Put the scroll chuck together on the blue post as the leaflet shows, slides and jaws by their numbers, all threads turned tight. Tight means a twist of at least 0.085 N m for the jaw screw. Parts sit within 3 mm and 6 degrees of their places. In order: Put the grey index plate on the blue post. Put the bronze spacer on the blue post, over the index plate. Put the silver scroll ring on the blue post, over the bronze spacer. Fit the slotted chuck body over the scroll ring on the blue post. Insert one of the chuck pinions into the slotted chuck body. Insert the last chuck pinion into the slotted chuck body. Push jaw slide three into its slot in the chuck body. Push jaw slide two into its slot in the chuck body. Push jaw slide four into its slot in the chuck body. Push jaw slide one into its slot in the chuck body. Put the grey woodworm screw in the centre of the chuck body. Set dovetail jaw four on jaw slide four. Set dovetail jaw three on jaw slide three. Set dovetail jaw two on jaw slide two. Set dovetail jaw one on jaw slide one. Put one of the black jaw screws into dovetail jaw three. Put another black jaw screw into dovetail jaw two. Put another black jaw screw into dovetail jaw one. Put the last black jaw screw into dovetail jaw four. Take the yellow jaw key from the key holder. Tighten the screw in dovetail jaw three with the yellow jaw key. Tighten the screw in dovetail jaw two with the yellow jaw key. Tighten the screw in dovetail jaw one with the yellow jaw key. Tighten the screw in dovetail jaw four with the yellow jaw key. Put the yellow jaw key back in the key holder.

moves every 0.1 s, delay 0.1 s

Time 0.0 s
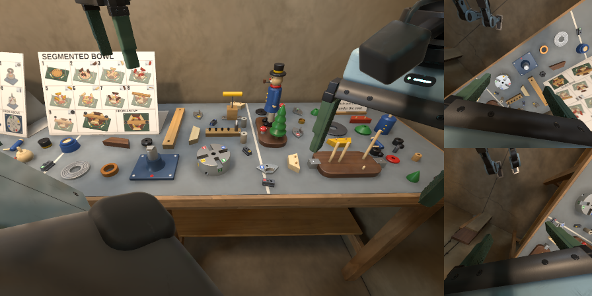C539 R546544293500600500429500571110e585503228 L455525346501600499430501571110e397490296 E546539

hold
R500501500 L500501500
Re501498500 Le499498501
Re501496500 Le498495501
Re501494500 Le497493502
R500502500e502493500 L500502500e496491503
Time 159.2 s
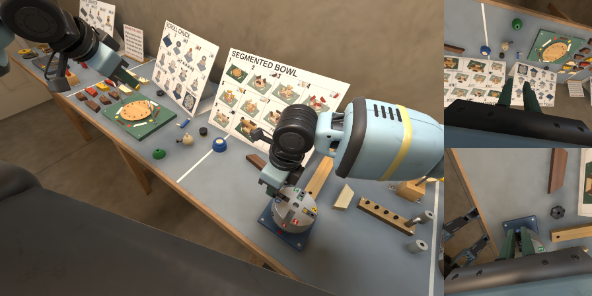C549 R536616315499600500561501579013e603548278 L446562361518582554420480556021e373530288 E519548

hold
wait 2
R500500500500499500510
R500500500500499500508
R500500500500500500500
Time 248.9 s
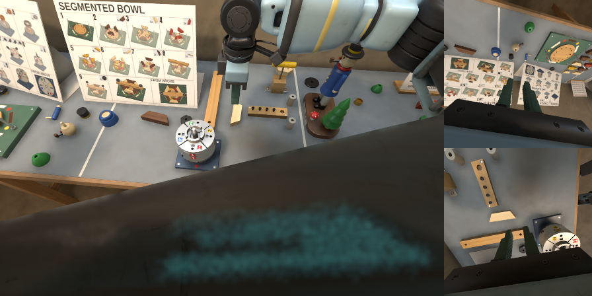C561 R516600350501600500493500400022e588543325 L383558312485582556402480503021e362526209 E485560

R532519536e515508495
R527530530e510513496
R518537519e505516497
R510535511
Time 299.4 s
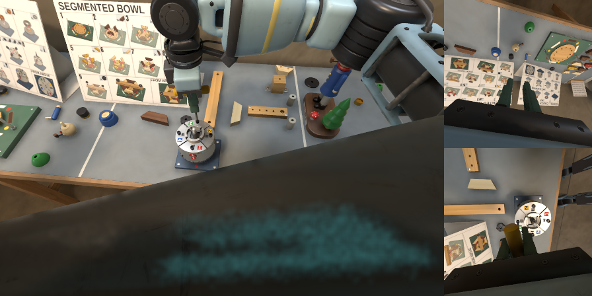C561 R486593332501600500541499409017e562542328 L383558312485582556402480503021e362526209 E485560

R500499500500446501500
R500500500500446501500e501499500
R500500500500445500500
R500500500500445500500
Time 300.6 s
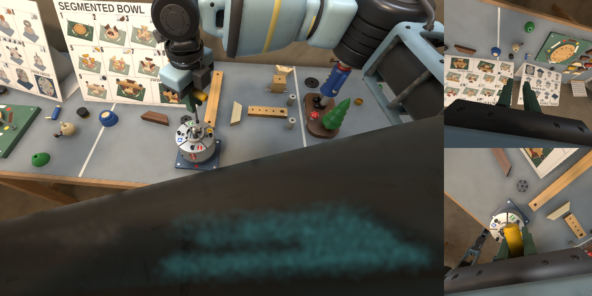C561 R486593332500600500548500588017e562542328 L383558312485581556402480503021e362526209 E485560

R500505500
R500503500
hold
hold
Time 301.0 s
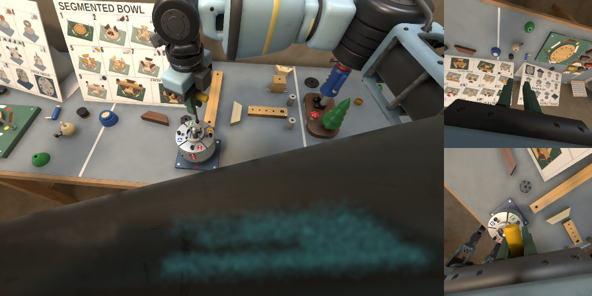C561 R486595332500600500546500589017e562543328 L383558312485582556402480503021e362526209 E485560

hold
R500500500500523500500
R500500500500546500500
R500500499500554500500e500500500
R500500499500554500500
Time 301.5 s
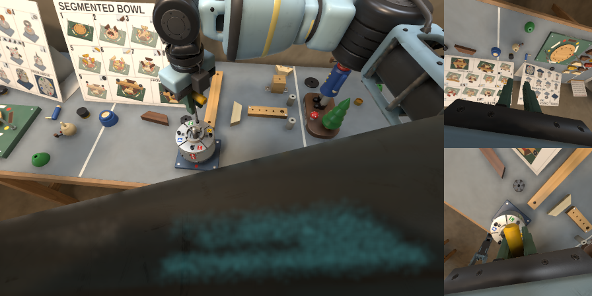C561 R486595332500600500579500561017e562543328 L383558312485582556402480503021e362526209 E485560

R500500499500554500500
R501500500499555500500e500500500
R500500500499555500500
R500500500499555499500
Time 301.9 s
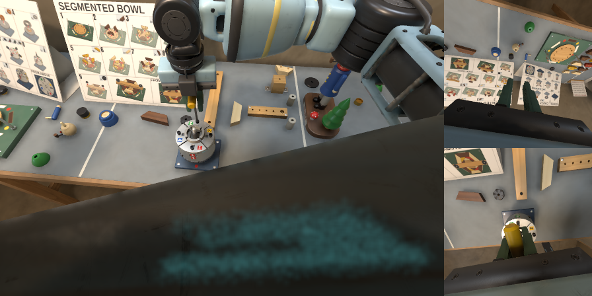C561 R486595332500600500599500484017e563544328 L383558312485582556402480503021e362526209 E485560

R500500499500555499500
R500500499500555499500e500499500
R500500499500554500500
R500500499500555500500
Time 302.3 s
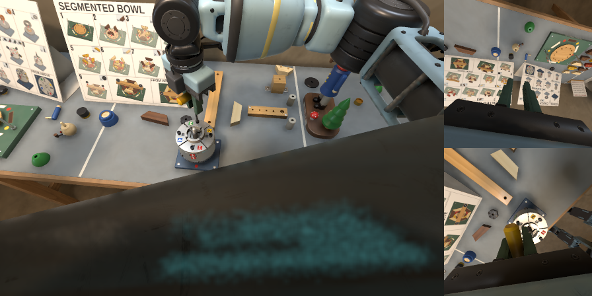C561 R486595332501600500556500417017e562544328 L383558312485582556402480503021e362526209 E485560

R501500500499555500500e500500500
R500500500499555500500
R500500499500555499500
R500500499500555499500
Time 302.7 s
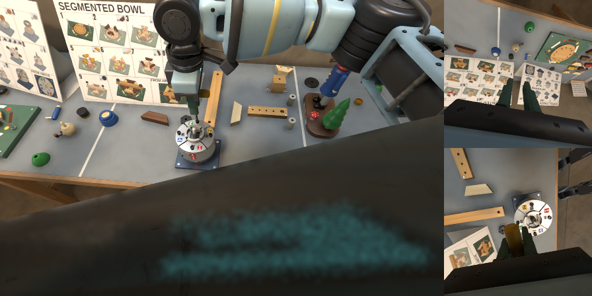C561 R486595332500600500477500403017e562544328 L383558312485582556402480503021e362526209 E485560

R500500499500555500500e500500501
R500500500499554500500
R500500500499554500500
R501500499500555500500e501500499
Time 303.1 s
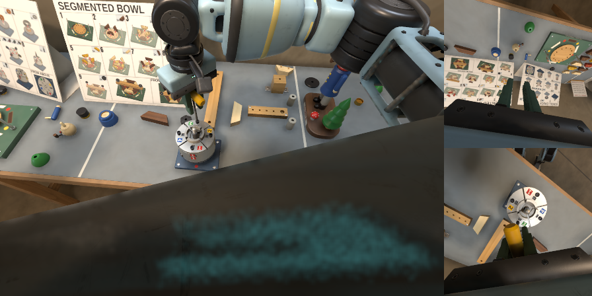C561 R486594332501600499413500450017e562545328 L383558311485582556402480503021e362526209 E485560

R501500500500555500500
R500500500500555500500
R500500500500555499500e499501501
R500499500500555499500
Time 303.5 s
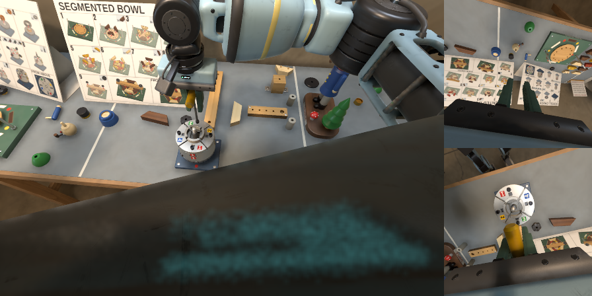C560 R486595332500600500405500530017e562545328 L383558312485582556402480503021e362526210 E485560

R500499499500555500500
R500499500500551500500e501500499
R500497500500532500500
R500494500500508500500
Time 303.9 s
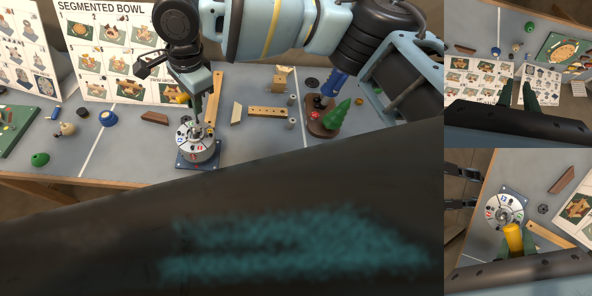C561 R486595332501600500451501587017e562545328 L383558312485581556402480503021e362526209 E485560

R500495500500479500500
R500498501500457500500
R500500500500447500500
R500500500500446500500e501497500
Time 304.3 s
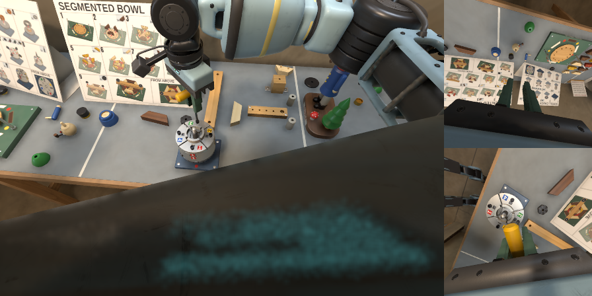C561 R486593332501600500422501562017e562545328 L383558312485582556402480503021e362526209 E485560

R500500500500445500500
R500500501499445500500
R500500500499446500500
R500499499500446500500e501497501
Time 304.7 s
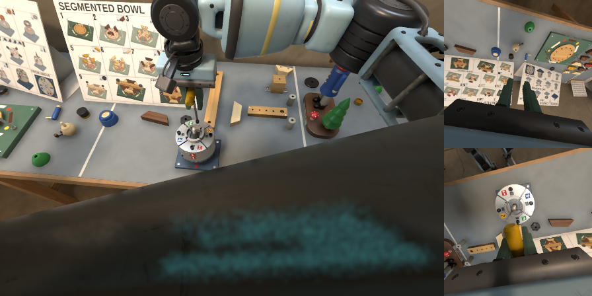C561 R486593332501600499403500476017e562545328 L383558312485582556402480503021e362526209 E485560

R500500500500445500500
R500500500500445500500
R500499499500445500500e501498499
R500500499500445500500
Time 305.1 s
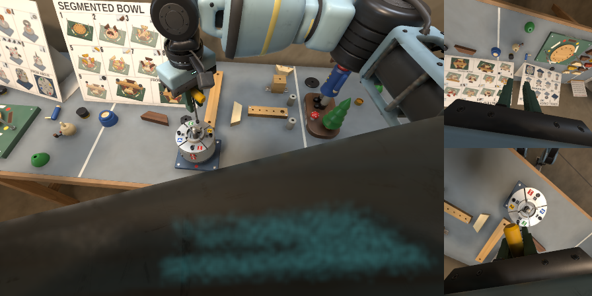C561 R486593332501600500452500412017e562544328 L383558312485582556402480503021e362526209 E485560

R500500500500445500500
R500501501499445500500e501499501
R500500500500446500500
R501500500500446500500
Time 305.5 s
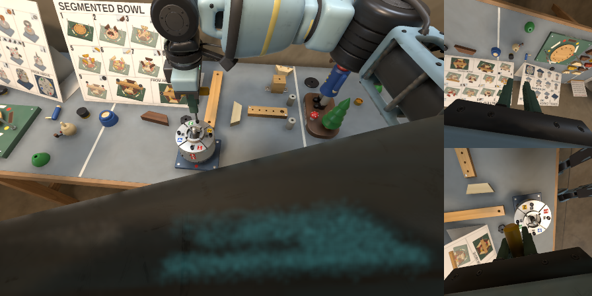C561 R486593332501600499521499402017e562543328 L383558312485582556402480503021e362526209 E485560

R500499500500445500500
R500500500500445500500e501497500
R500500500500445500500
R500500501500445500500
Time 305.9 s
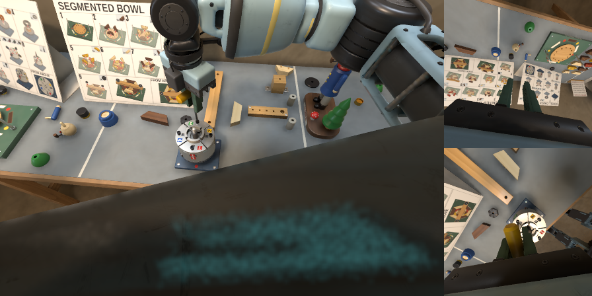C561 R486593332501600500586499449017e562543328 L383558312485582556402480503021e362526209 E485560

R500500500500445501500
R501500500500445501500e501498500
R500499500500446500500
R500499500500446500500
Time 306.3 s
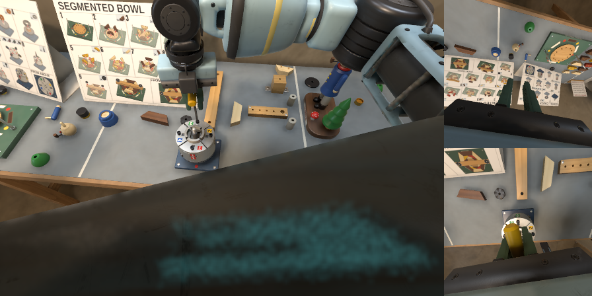C561 R486593332500600500596500528017e562542328 L383558312485581556402480503021e362526209 E485560

R499500500500445500500
R500501500500449500500e500498500
R500502500500468500500
R500503500
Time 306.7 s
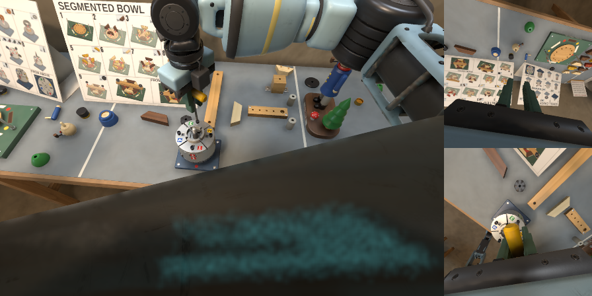C561 R486593332501600500548500588017e562542328 L383558312485581556402480503021e362526209 E485560

R500504500500498500500
R500504500
R500502499
hold
